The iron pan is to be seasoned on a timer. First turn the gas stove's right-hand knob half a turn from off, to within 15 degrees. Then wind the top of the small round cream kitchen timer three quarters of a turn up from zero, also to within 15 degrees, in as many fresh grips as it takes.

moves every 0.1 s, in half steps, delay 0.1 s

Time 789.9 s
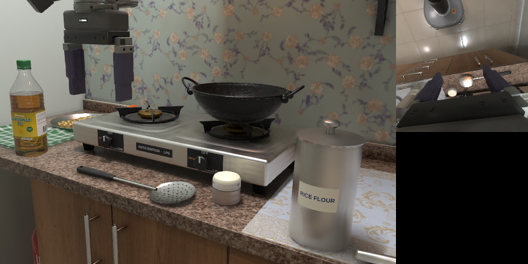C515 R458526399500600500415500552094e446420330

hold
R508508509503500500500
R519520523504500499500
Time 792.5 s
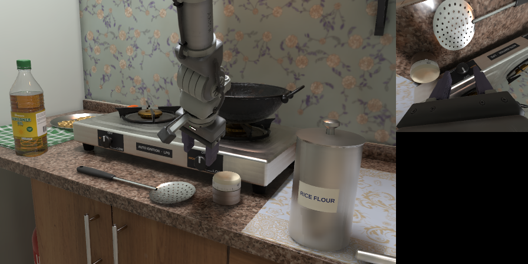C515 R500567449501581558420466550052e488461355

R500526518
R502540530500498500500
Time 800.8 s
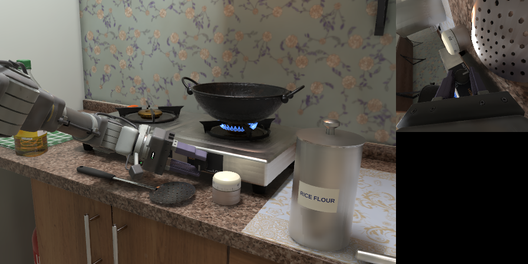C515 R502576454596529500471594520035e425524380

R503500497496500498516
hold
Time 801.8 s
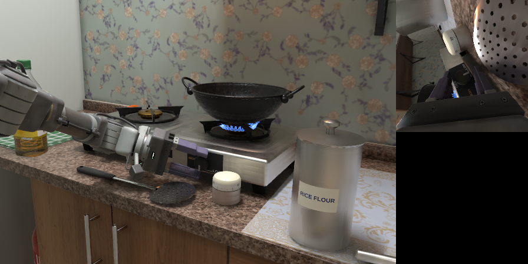C515 R502575454596529501471594516051e425523380

R483468486464452520500
R497472481455440525500
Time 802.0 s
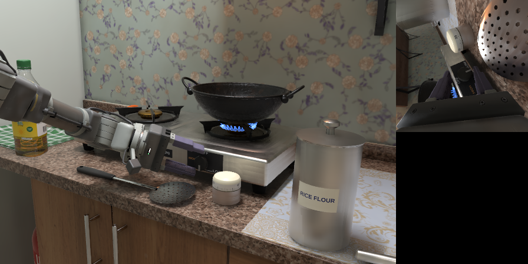C515 R500573453594532507467594508051e417518379

R507476478450434527504
R513482476448434529500
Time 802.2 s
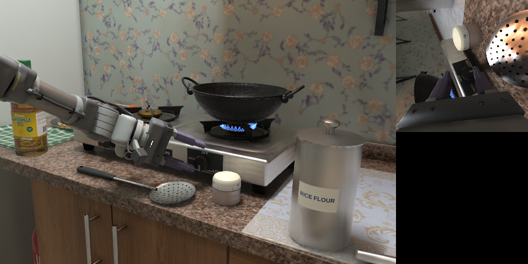C515 R500570452589540519461591489051e409508378

R519484476448432529508
R522486476449432530500
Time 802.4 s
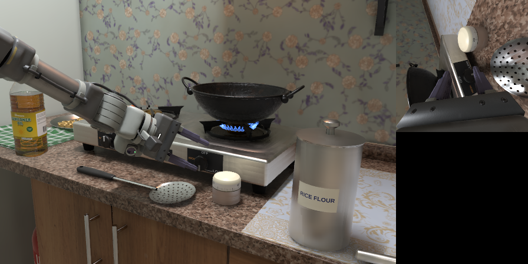C515 R501569450581551528458585468051e407497378

R525490476449432530513
R525492476448432531500
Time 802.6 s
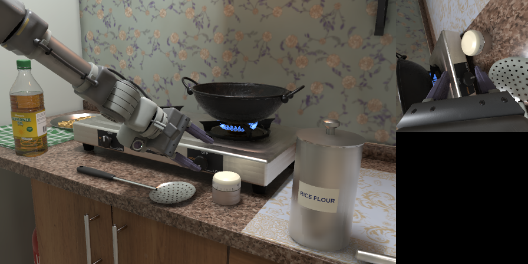C515 R503568448571562535460575448064e412485378

R526490478448432531505
R527486479449430530500e765384429
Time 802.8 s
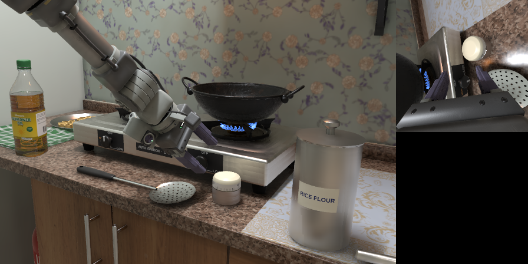C515 R505568446558573537466563430069e425472377

R530480482451430529505e770430409
R531478481449428530500e753482405
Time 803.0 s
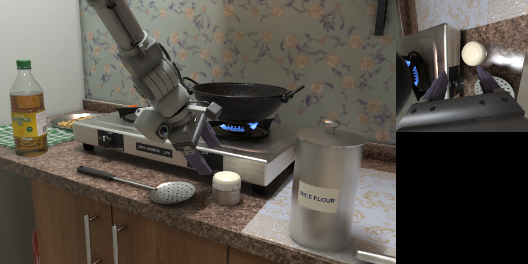C515 R507568444545582535477549416074e446461373

R534480479448428531500
R539484475448428534500
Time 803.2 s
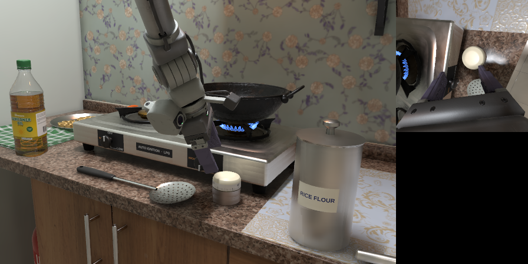C515 R508567442532590530492534406074e466458366

R536492472448428534500
R530502474452436533500
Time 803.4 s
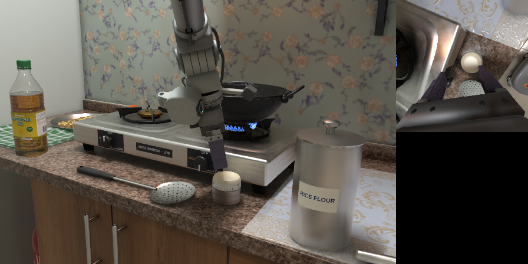C515 R511565441519596521510519402074e481462360

R522510476458446528500
R514514483472464519500
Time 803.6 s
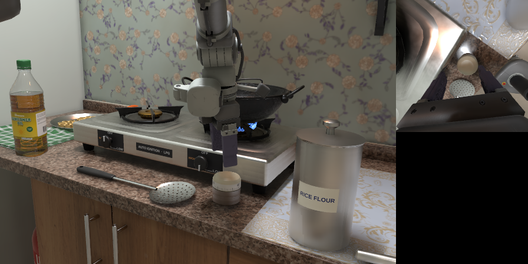C515 R514565439508599510527508404074e489469358

R510516487482480513500
R506512492491492505500
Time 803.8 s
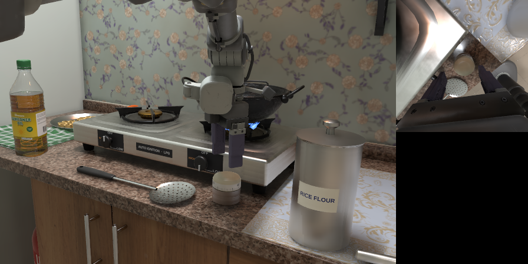C515 R515567438502600503537502407074e491476360

hold
hold
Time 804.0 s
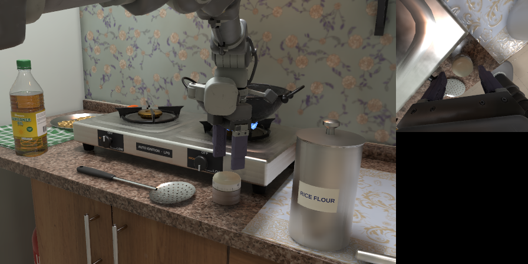C515 R515568437500600500539500408074e492480361

hold
R499500498500500500500
hold
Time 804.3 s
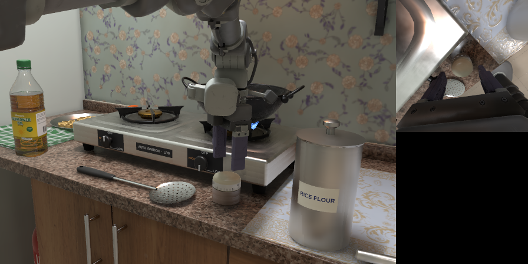C515 R515568437500600500539500408074e492480361

hold
R500514500
R499530498
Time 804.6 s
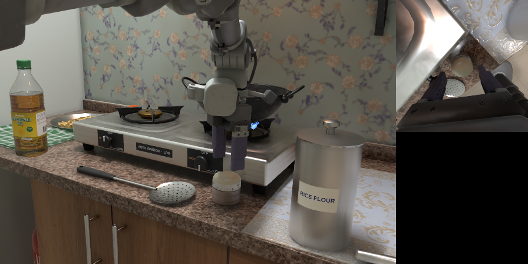C515 R515568437500600500539500408074e492480361

R499548498
R499554498
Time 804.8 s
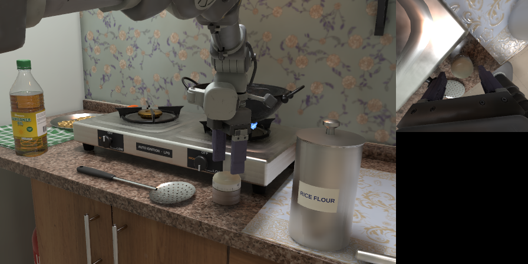C515 R515571437500600500539500408074e492481361

R499546498
R500534500500500500460
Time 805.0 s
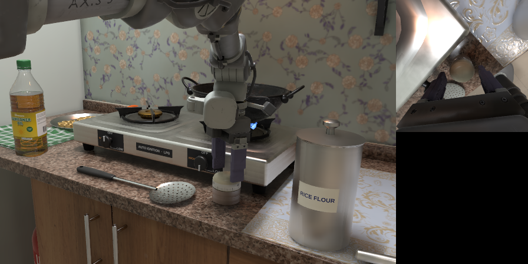C515 R515576437500600500539500408074e492484362

R500518500500500500460
R500508500500500500460
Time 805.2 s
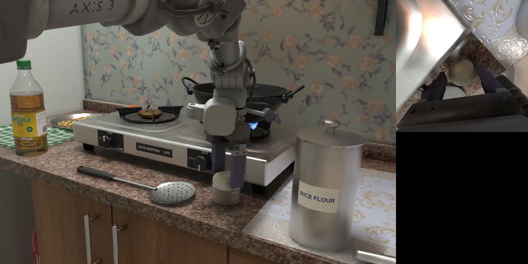C515 R515578437500600500539500408074e492486362

hold
hold
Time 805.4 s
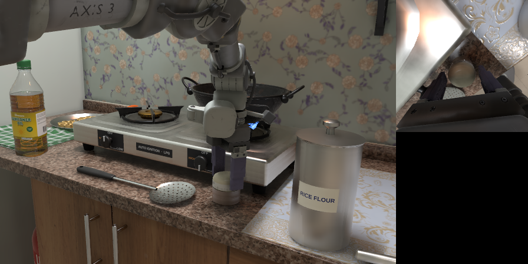C515 R515579437500600500539500408068e492487363

R499500498500500500460
R499498498500500500490
R497496497500500500490
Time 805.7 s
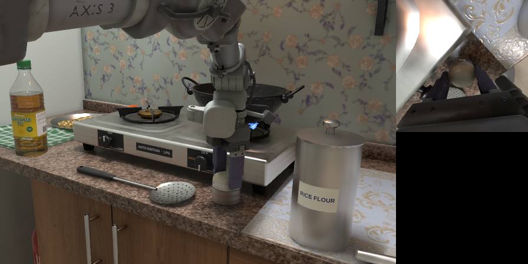C515 R515579437500600500539500408061e492487363

R497492497500500500490
R496492493
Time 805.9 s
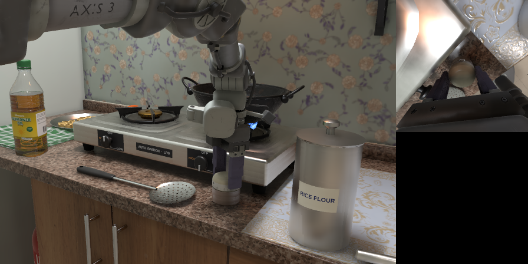C515 R515579437500600500539500408061e492487362

R495496491
R496512493
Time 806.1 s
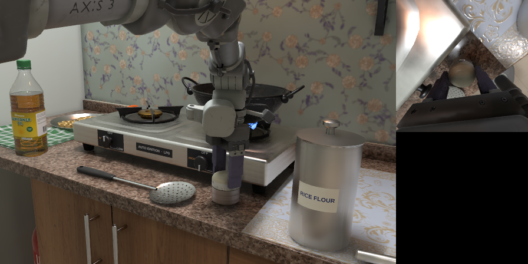C515 R515578436500600500539500408061e492486362

R496526495
R499526498
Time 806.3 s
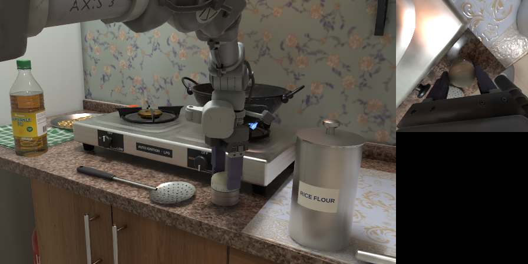C515 R514579436500600500539500408061e492485362

R499530498500504500500
R499530498500526500500
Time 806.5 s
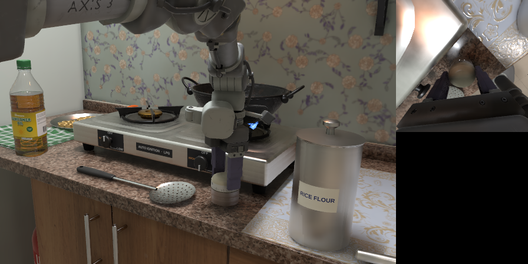C515 R514579436500600500539500408061e492486362

R499530498501554502500
R499530498501586502500
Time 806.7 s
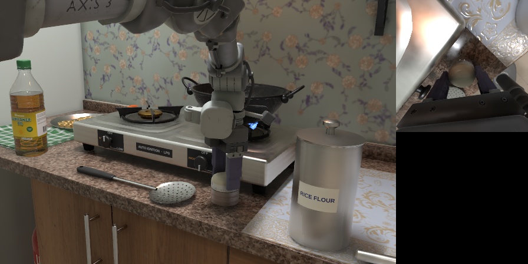C515 R514579436500600500532500405061e492486362

R499530498501610502500
R499530498501626502500
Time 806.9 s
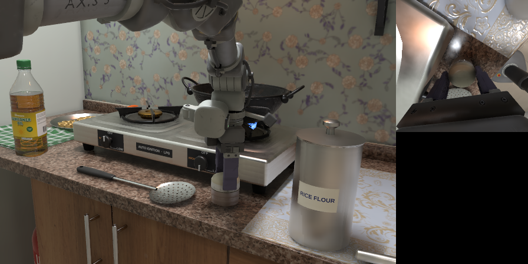C515 R514579436500600500508500400061e491485363

R499530498500634503500
R499530498498636501500
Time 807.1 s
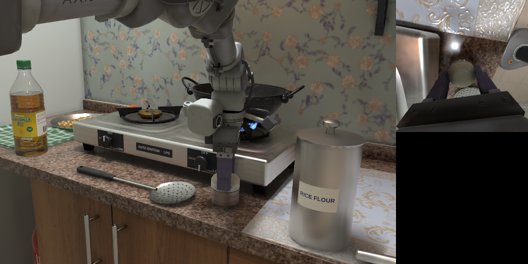C515 R514579436500600500472500404061e490484364

R500530500500636500500
R500530500500636500500
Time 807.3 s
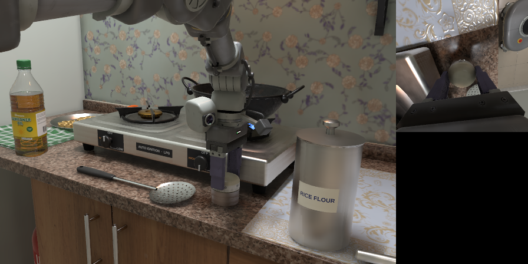C515 R514579436500600501438500421061e488483364

R500530500498636501500
R500530500498638501500
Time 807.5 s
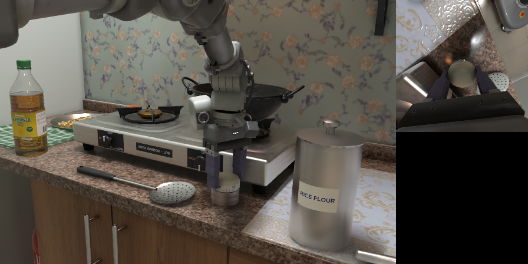C515 R514579436500600501413500450061e486483365

R500530500498638501500
R500530500498636501500
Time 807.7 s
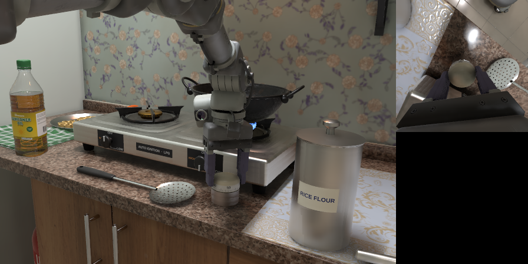C515 R514579436500600501401500487061e485482366

R500530500498636501500
R500530500498636501500
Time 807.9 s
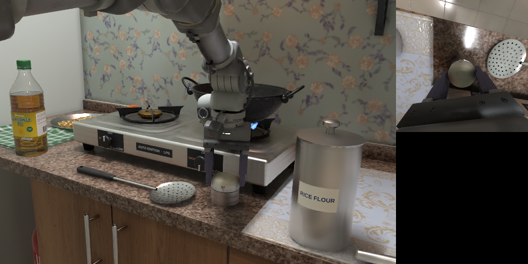C515 R514579436500600501403500525061e483482368

R500530500498638501500
R500530500498638501500
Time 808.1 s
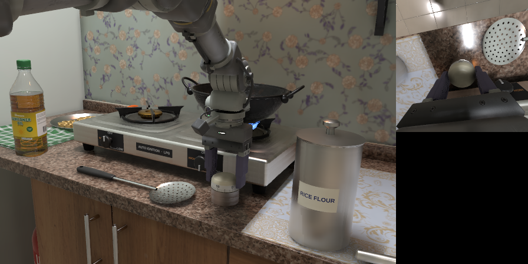C515 R514579436500600501420500560061e481482369

R500530500498636501500
R500530500498636501500
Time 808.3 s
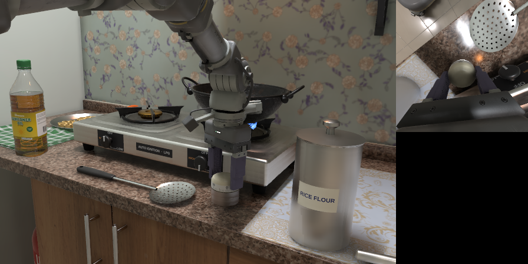C515 R514579436500600500449500586061e479481370

R500530500500636500500
R500528500500638500500
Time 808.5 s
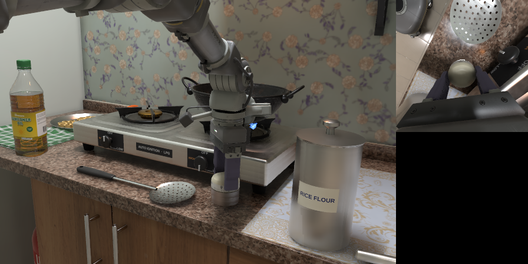C515 R514579436500600500484500599061e477482371

R500528500500638500500
R502528499498636501500
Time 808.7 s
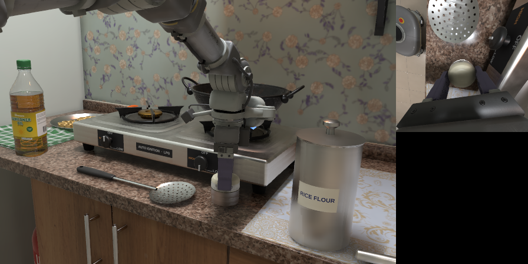C515 R514579436500600501523499597061e475482372

R502528499498634501500
R502528499498626501500
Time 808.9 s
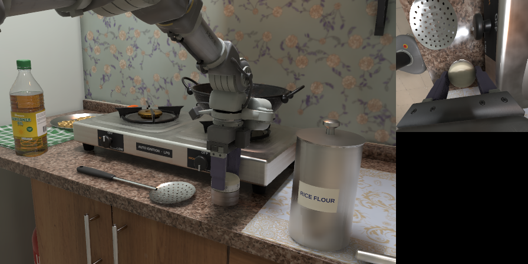C515 R514579436500600501558499582061e473482373

R500528500498610501500
R500528500497576500500
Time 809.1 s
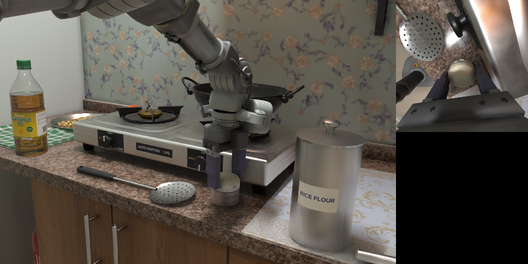C515 R514579436500600501583500556061e472482374

hold
hold
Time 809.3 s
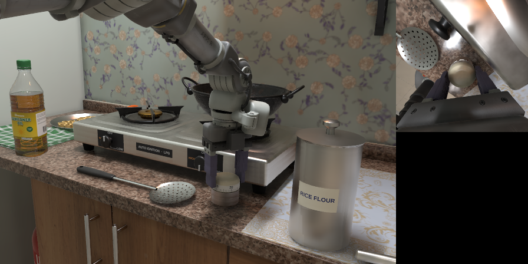C515 R514579436500600501593500538061e470483374

R502528499498506501500
hold
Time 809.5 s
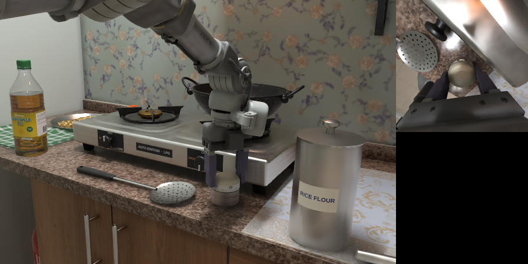C515 R514579436500600501594499534061e470483374

hold
R500514497
R499502496498500501511
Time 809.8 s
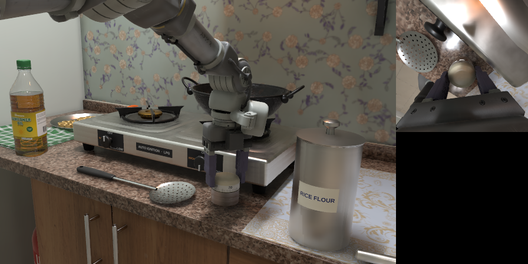C515 R514579436500600501594500534061e470483374

R499500496
hold
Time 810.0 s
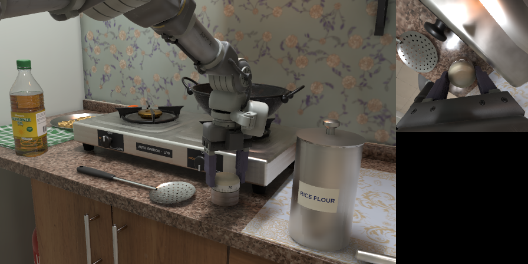C515 R514579436500600501594500534061e470482374

hold
R499498498
